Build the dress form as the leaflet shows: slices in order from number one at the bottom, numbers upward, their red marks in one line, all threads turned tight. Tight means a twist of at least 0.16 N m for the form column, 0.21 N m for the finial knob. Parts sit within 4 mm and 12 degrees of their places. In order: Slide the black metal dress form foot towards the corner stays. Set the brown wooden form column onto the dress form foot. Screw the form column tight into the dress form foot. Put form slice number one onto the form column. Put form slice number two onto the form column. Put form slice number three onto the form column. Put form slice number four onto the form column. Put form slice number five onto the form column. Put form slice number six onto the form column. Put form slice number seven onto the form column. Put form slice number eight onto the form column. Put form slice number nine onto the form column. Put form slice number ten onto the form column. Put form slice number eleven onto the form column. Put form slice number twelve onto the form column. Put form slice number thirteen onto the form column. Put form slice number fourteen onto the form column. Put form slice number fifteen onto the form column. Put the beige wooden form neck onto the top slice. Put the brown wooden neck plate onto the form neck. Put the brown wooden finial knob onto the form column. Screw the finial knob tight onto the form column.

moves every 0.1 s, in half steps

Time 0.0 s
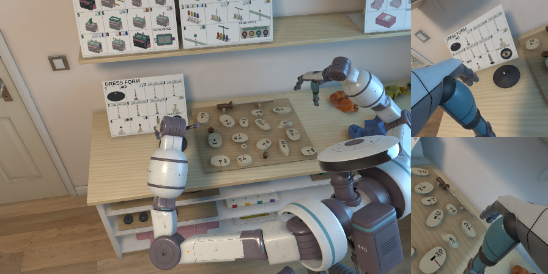C547 R631777583499600500449499586119t521486652i530630654m506630655e738787541 L462782499500600500551500414119t522514652i530370654m506370654e471796386

hold
R500494500 L500494500
R500482500e505478498 L501482498e504494506
R501468498e508458493 L501466498e506482510
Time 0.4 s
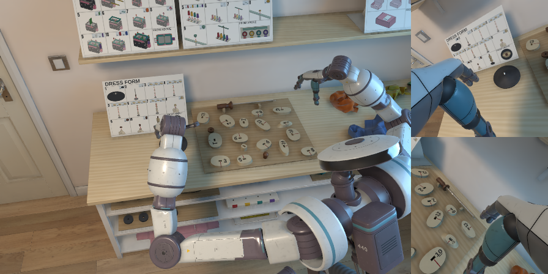C547 R631775583499600500449500586119t521486652i530630654m506630655e738785541 L462780499500600500551500414119t522514652i530370654m506370654e471795387

R501452498502500501500e508446493 L501452498502500501500e508470511
R501444498e502446496 L501444498e506464514
R502444501e501446498 L500444500e505462516
R500452500e502452496 L499452502e505462512
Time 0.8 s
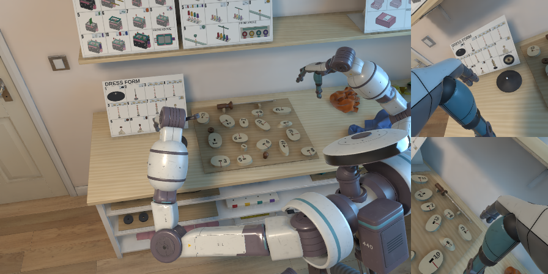C547 R631764583499600501449499586119t521486652i530630654m506630655e738774540 L463769499500600501551501414119t522514652i530370654m506370654e472788390

R500456500e502452496 L499456502e505462507
R500458500e502454496 L500458500e504462504
R500458500e502456496 L500458500e504464504
R500460500e502456496 L500460500e506464505
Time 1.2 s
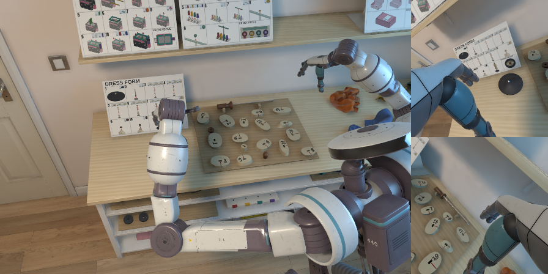C547 R631753582499600501449499586119t521486652i530630654m506630655e739764539 L462758499500600501551501414119t522514652i530370654m506370654e473780391

R499458502e503454495 L500458500e506462505
R499458502e503452495 L500458500e506462505
R500464500e505454494 L500466500e507466504
R500478500e508464493 L499480502e506476501
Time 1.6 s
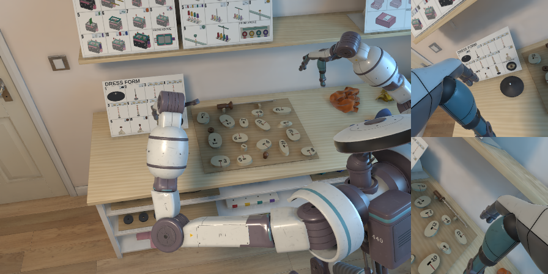C547 R631746583499600501449499586119t521486652i530630654m506630655e739754538 L462751499500600500551500414119t522514652i530370654m506370654e475773392

R499494502498500499500e505482494 L499494502498500499500e505490503
Le503500504
hold
R500498500
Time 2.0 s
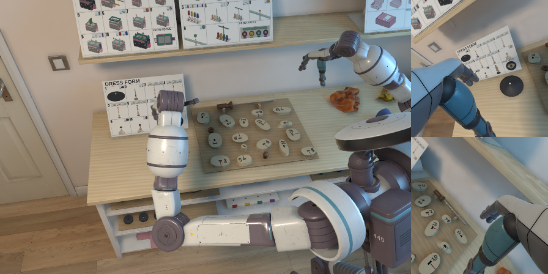C547 R630746583500600500449500586119t521486652i530630654m506630655e739752538 L462751500500600499551499414119t522514652i530370654m506370654e475772392

hold
L501498494
L496504467
L491512433
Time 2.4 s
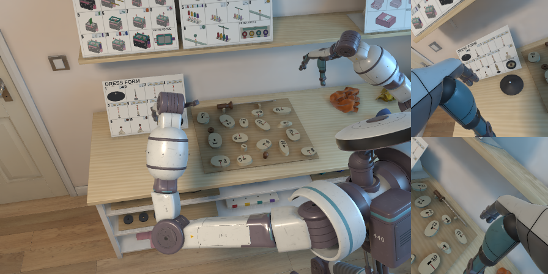C547 R631746583499600500449500586119t521486652i530630654m506630655e740752538 L462751495500600500551500414119t522514652i530370654m506370654e475772390

L486516403
L484518389
L486516394
L487514406
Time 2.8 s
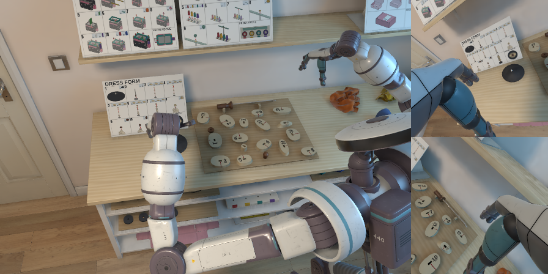C547 R630745583499600500449500586119t521486652i530630654m506630655e740752538 L459754476500600500551500414119t522514652i530370654m506370654e476772365

L488514416
L490512421e521506419
R500500500 L489512423e525526436
L488514420e529542452
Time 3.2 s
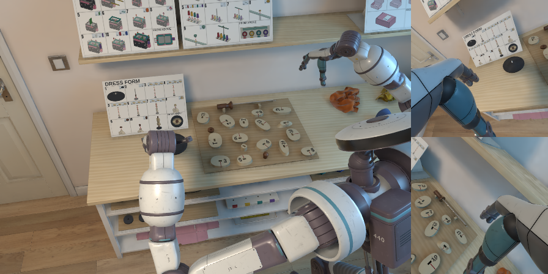C547 R631745583499600500449500586119t521486652i530630654m506630655e740752538 L457757457500600501550501414119t522514652i530370654m506370654e480773347

L487516413
L486518406498500499500
L486518397
L486518393
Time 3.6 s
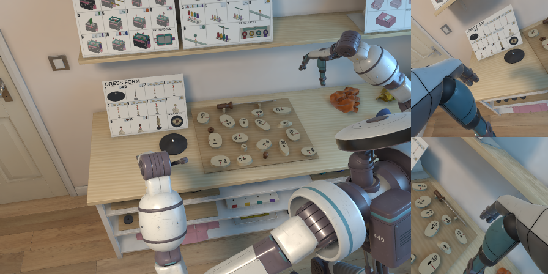C547 R631745583499600500449500586119t521486652i530630654m506630655e740752538 L454761437500600502550502413119t522514652i530370654m506370654e488786339

L487516404e538540459
L489514423e532508445
L494508454e517492457
hold
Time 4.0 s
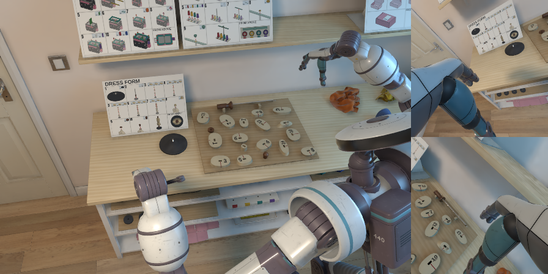C547 R631745583499600500449500586119t521486652i530630654m506630655e740752538 L453763424500600501550501413119t522514652i530370654m506370654e495791330

hold
hold
hold
hold
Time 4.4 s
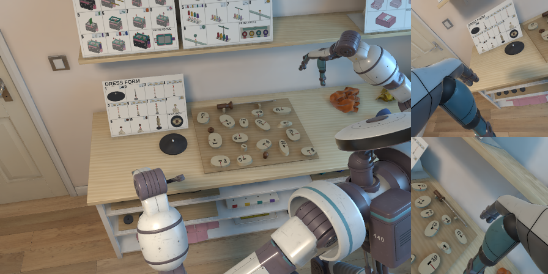C547 R631745583500600500449500586119t521486652i530630654m506630655e740752538 L453763424500600500550500413119t522514652i530370654m506370654e495791330

hold
B500503499
B501506499
B501509498
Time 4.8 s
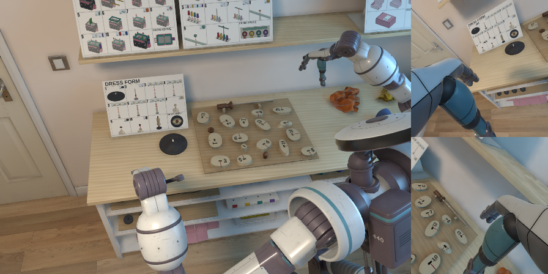C547 R631745583499600500449500586119t521486652i530630654m506630655e739752537 L452763424500600500550500413119t522514652i530370654m506370654e494791330

B501512498
B501516497
B502519497
B502521496
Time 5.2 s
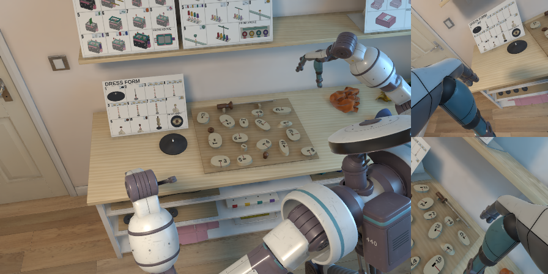C547 R625745579499600500450500586119t521486652i530630654m506630655e734752534 L446763422500600500549500413119t522514652i530370654m506370654e488791328

B502523496
B502526496
B502528495
B503531494
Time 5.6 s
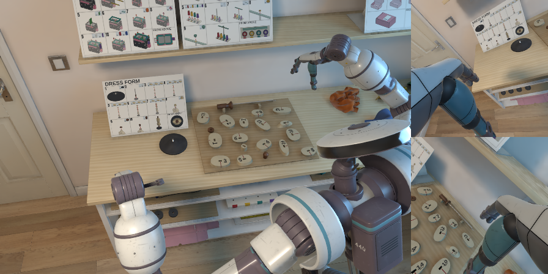C547 R618745575499600500451500587119t521486652i530630654m506630655e726752528 L436763420500600500548500412119t522514652i530370654m506370654e477791326

B503533494
B503535494
B503536494
B504537493
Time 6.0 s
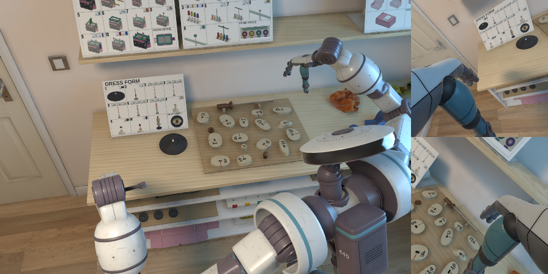C547 R607745569499600500452500588119t521486652i530630654m506630655e716752520 L423763418500600500546500411119t522514652i530370654m506370654e463791322

B504538493
B504540493
B503541493
B503541493
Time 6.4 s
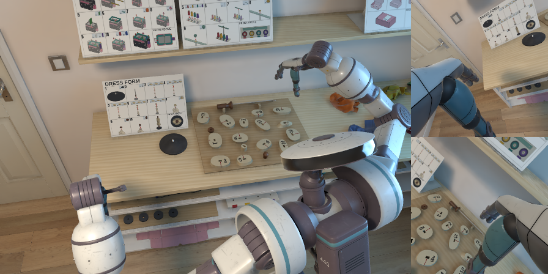C547 R596745563500600500454500589119t521486652i530630654m506630655e703752512 L408763415500600500544500410119t522514652i530370654m506370654e447791319

B504541493
B504541493
B504540492
B504540492
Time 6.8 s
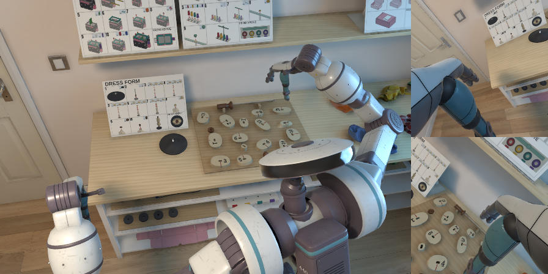C547 R584745557500600500456500590119t521486652i530630654m506630655e690752503 L393763413500600500542500409119t522514652i530370654m506370654e430791316

B504539493
B503538494
B503537494
B503536493
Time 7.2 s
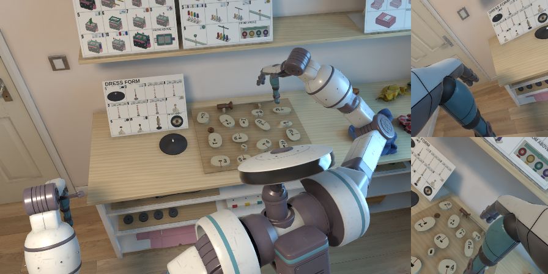C547 R573745551500600500458500591119t521486652i530630654m506630655e678752496 L379763411500600500541500409119t522514652i530370654m506370654e413791314

B503534494
B503532494
B503530495
B503527495
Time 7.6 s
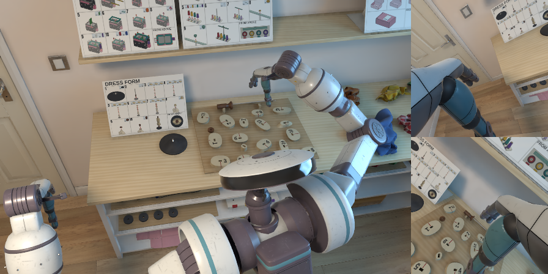C547 R563745546500600500460500591119t521486652i530630654m506630655e667752489 L367763410500600500539500408119t522514652i530370654m506370654e400791312

B502525496
B502522496
B501520496
B501517497
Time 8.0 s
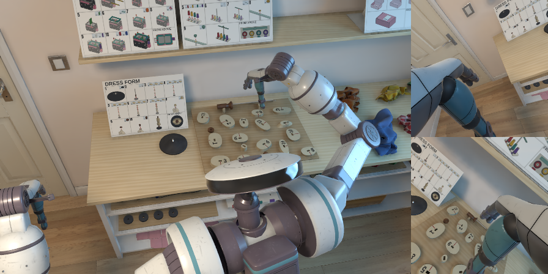C547 R557745544500600500460500592119t521486652i530630654m506630655e660752485 L360763409500600500538500408119t522514652i530370654m506370654e390791311

B501514498
B501511498
B501508498
B501505499
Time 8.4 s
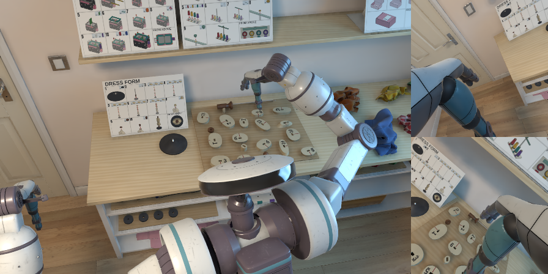C547 R554745542500600500461500592119t521486652i530630654m506630655e656752482 L355763409500600500538500407119t522514652i530370654m506370654e385791310

hold
hold
hold
hold
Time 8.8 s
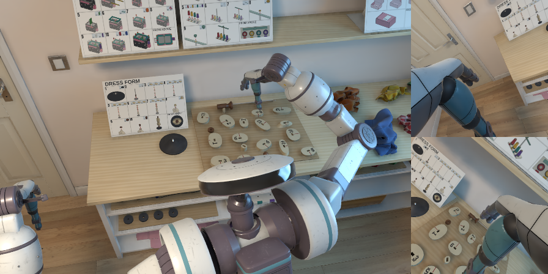C547 R554745542500600500461500592119t521486652i530630654m506630655e655752482 L355763409500600500538500407119t522514652i530370654m506370654e384791310

R496500499
R492498497499500504500
R487498496497502508500
R481496494497504509500e502494501
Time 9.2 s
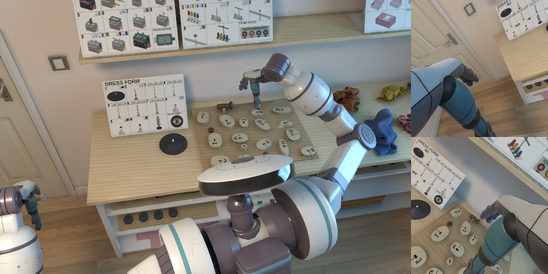C547 R551745541496600499462500593119t521486652i530630654m506630655e655752483 L355763409500600500538500407119t522514652i530370654m506370654e384791310

R475496492494504513500e502490501
R468492487492504516500e502492501
R463492485491504520500e500494500
R458490482490506524500e500492500
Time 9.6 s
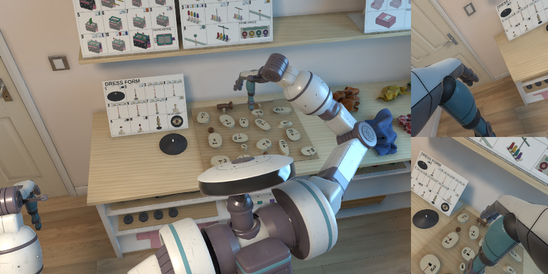C547 R544743538484598494465500594119t521486652i530630654m506630655e655751483 L355763409500600500538500407119t522514652i530370654m506370654e384791310

R455486478487508527500e503490499
R451486475482508528500e502490501
R446480471479508531500e502490501
R443478470476510534500e502490501
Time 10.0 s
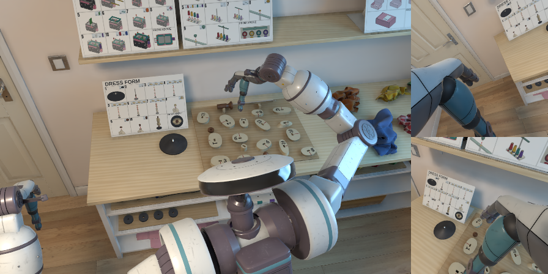C547 R532739532463591482470506595119t521486652i530630654m506630655e654748483 L355763409500600500538500407119t522514652i530370654m506370654e385791310

R441472468473512537500e502490501
R441468463468514538500e504488499
R441464461466514539500e503484499
R442458459461514540500e503484499
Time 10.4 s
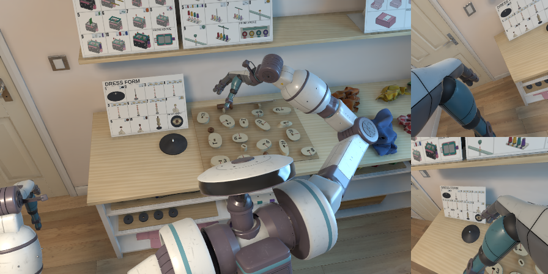C547 R519732524439572468476521595119t521486652i530630654m506630655e654745484 L355763409500600500538500407119t522514652i530370654m506370654e384791310

R444454460455516540500e503482499
R444452460449518540500e502486501
R448446461445518538500e504484499
R451444463440518539500e503482499
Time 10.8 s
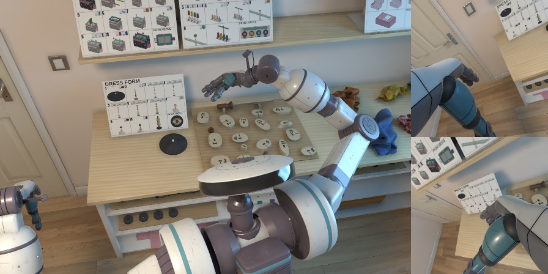C547 R506720515419538456477549584119t521486652i530630654m506630655e654742484 L355763409500600500538500407119t522514652i530370654m506370654e384791310

R456438466437518538500e505482497
R462438470433518536500e503484499
R466438476427518535500e503484499
R471436480423516533500e503476497
